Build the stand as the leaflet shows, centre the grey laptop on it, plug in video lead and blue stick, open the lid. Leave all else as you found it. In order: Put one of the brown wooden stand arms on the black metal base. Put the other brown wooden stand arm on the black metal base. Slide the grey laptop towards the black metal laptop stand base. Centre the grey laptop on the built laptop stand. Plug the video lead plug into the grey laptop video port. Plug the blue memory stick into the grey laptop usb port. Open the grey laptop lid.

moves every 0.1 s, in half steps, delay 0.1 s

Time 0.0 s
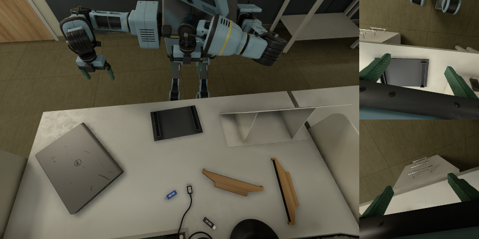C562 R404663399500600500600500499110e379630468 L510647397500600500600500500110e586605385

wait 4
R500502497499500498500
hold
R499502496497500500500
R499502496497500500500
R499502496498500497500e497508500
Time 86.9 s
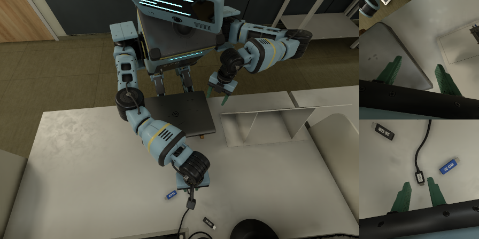C562 R517678271502599483401500489034e460625335 L546665368490598485584500446068e624613406

hold
hold
R500524503
R497548507
R498562501
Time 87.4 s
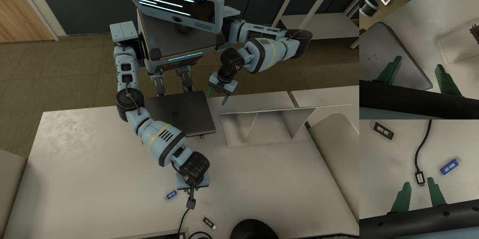C562 R517682271502598483401500489034e460626334 L546665368490598485584500446068e624613406

R500556493
R501534494
R502510499
hold
hold
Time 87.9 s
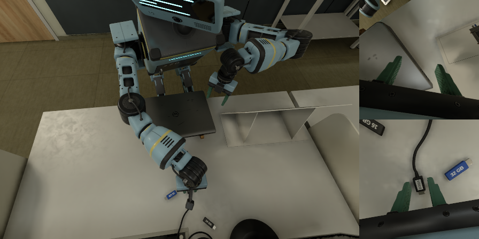C562 R517691271502599483401500489034e460632334 L546665368490598485584500446068e624613406

hold
R501502502500498500500
R502504503
R502504503498496501500
R502504503
R501508502500498500500
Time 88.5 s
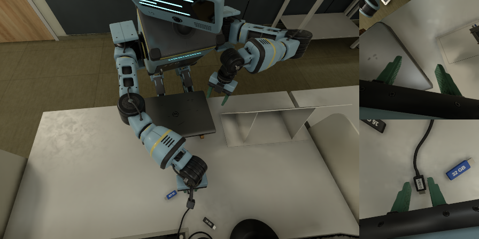C562 R517692271502598482401500486034e460632334 L546665368490598485584500446068e624613406

R500510500
R500512500
R502512499
R500512497
R500512497
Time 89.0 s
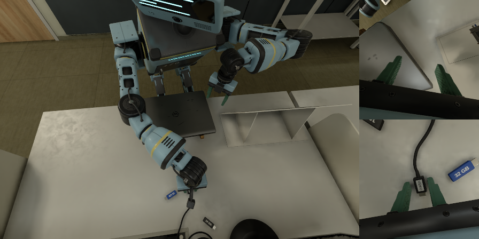C562 R517694271502598483401500486034e460634334 L546665368490598485584500446068e624613406

R500514497
R500500500
hold
hold
hold
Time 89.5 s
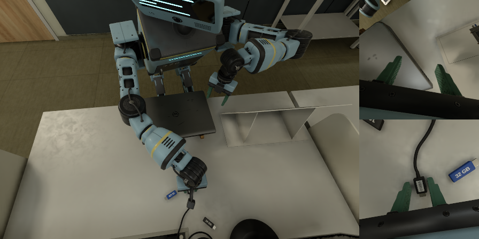C562 R518694271502598483401500486034e460634334 L546665368490598485584500446068e624613406

hold
hold
hold
R500500500500500500466
hold
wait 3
